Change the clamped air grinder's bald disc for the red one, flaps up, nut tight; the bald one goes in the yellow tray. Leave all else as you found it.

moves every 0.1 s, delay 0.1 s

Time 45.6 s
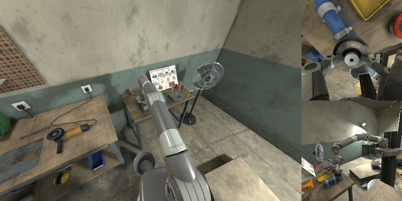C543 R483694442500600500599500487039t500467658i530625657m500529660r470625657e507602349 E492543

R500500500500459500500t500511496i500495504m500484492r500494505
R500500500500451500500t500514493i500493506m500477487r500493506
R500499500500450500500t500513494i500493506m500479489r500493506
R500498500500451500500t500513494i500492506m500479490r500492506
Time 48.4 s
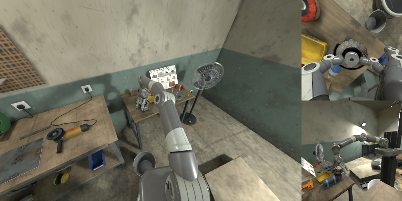C543 R483693442500600500455500411044t500465657i530605671m500533660r470604672e521604353 E492543

R500500500500503500500i500514490r500513490
R500500500500519500500i500510492r500511491
R500500500500538500500r500508493
R500500500500547500500r500505496
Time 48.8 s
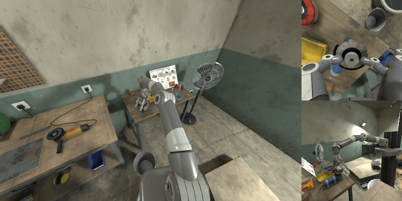C543 R483693442500600500437500422047t500464657i530622659m500534660r470621660e520604353 E492543

R500500500500549500500r500503498
R500499500500549500500i500501499
R500499500500549500500
R500500499500549500500
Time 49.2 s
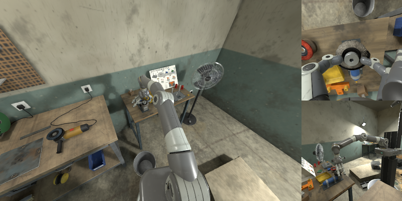C543 R483693442500600500401500486047t500464657i530624657m500534660r470625657e518603352 E492543

R500500499500548500500
R500499500500548500500
R501499501500549500500
R500500500500549500500
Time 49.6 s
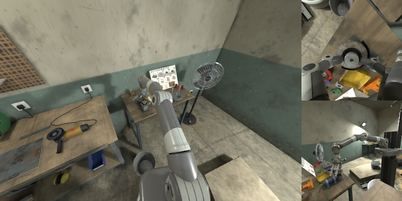C543 R483693442500600500419500558047t500464657i530625657m500534660r470625657e516602352 E492543

R500501499500548500500
R500500499500548500500
R500500500500549500500
R500500500500549500500
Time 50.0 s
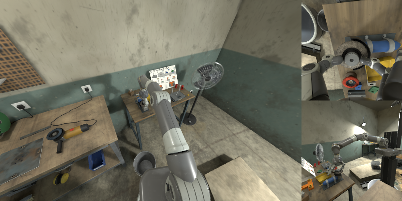C543 R483693442500600500481500598047t500464657i530625657m500534660r470625657e513602351 E492543

R500500500500548500500
R500500500501548500500
R500500500501549500500
R500500500500549500500
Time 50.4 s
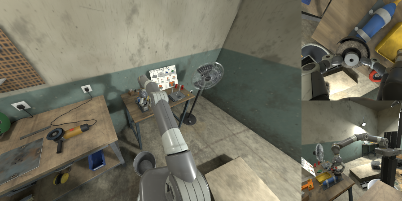C543 R483693442500600500553500585047t500464657i530625657m500534660r470625657e511601350 E492543

R500499500500548500500
R500500500500548500500t500502500m500497500
R500500500500550500500t500504500m500495500
R501500500500548500500
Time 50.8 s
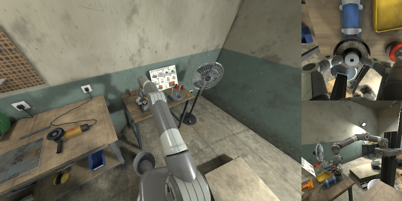C543 R483693442500600500597500525045t500464657i530625657m500533660r470625657e508602350 E492543

R500500500500531500500t500505500m500495500
R500500500501508500500t500506500m500495500
R500500500500481500500m500500501
R500500499500459500500t500501500m500496499
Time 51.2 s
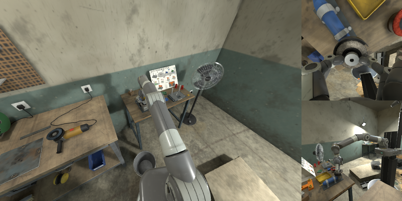C543 R483693442500600500600500492036t500470658i530625657m500528660r470625657e508602349 E492543

R500500500500451500500t500507497i500494505m500485493r500497503
R500500500500450500500t500512494i500493506m500476487r500493506
R500499500500451500500t500513493i500493506m500476487r500491508
R500499500500451500500t500513494i500492506m500478489r500492507
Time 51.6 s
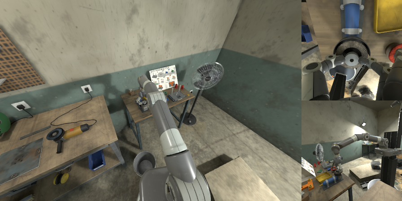C543 R483694442500600500579500562032t500471657i530620661m500527659r470621661e510601350 E492543

R500498500500451500500t500512495i500492506m500480491r500492506
R500498500500451500500t500511496i500492506m500481492r500492506
R500499500500452500500t500510496i500492505m500482492r500494504
R500499500500452500500t500509496i500492505m500483493r500495504
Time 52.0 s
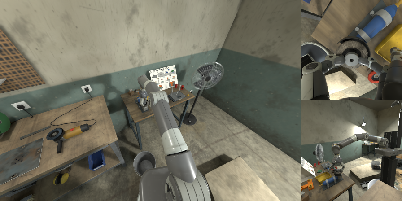C543 R483693442500600500515500599032t500471657i530611668m500527659r470611668e512601350 E492543

R500499500500451500500t500508497i500492505m500485494r500497502
R500499500500451500500i500492505r500498501e508501503
R500499500500451500500t500507497m500486494r500499500
R500499500500451500500
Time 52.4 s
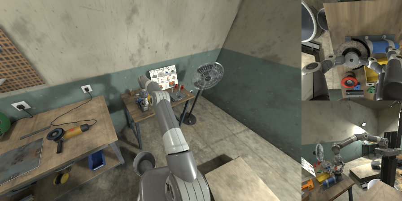C543 R484694442500600500443500582033t500471657i530602674m500527660r470605672e515602351 E492543

R500499500500451500500i500499500m500487495r500504497
R500499499500452500500
R500499499500451500500t500507497m500488495
R500499500500451500500i500498501
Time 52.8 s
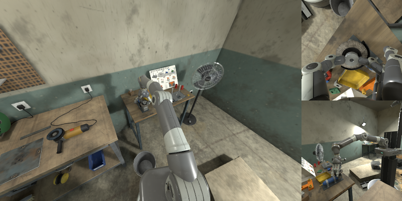C543 R483694442500600500402500521033t500471657i530599675m500527660r470601674e517602352 E492543

R500499500500452500500
R500499500500451499500i500496501
R500499500500451499500
R499499500500452500500
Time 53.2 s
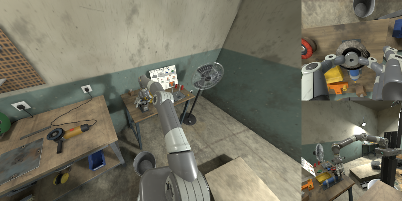C543 R483693442500600500415500448033t500471657i530596676m500527660r470601674e518603352 E492543

R500500499500454500500e510503502
R500497499500470500500
R500494500500489500500
R500491500
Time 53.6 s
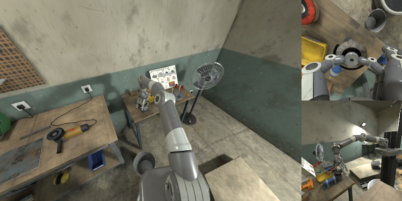C543 R483693442500600500455500411033t500471657i530595676m500527660r470601674e521604353 E491543

R500490500
R501486500
R500484500
R500488500
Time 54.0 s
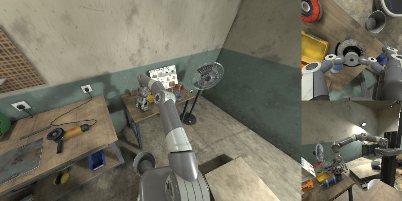C543 R483688442500600500455500411033t500471657i530595676m500527660r470601674e521601352 E492543

hold
hold
hold
R498491497500506501500
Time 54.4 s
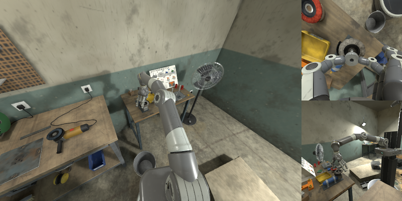C543 R483686442500600500455500411033t500471657i530595676m500527660r470601674e521601352 E492543

R495484493500514501500
R491492489501525501500e500477491
R487507485501535502500e492474488
R486515483501540503500e484473486
